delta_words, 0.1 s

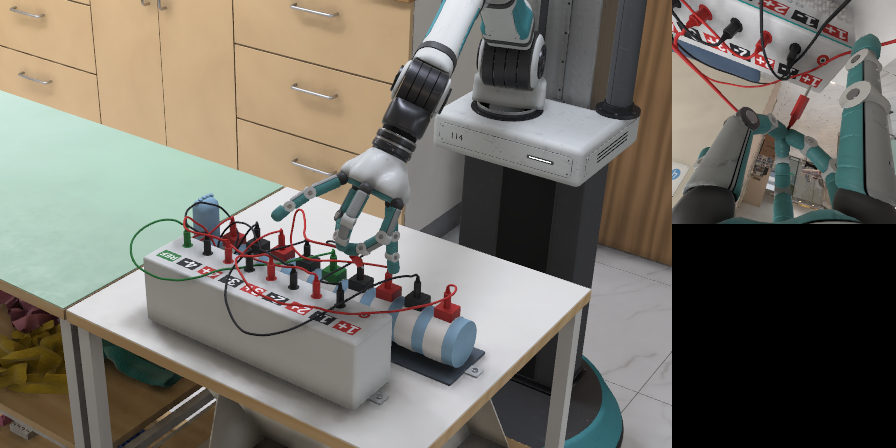R 19 770 1391, -43 81 -41, 36 -26 -90, 0, tips 0 -8 136, 103 -34 138, 5 6 136, -6 5 136, -99 -32 140. Base. Camera 1006, 1 46 89, 100 -1 0

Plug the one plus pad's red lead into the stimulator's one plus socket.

R right 2 down 39 near 7 ccw 1 tipleft 1 open 1t500507494i502499499m496495496r505496496l501500500 B500500500
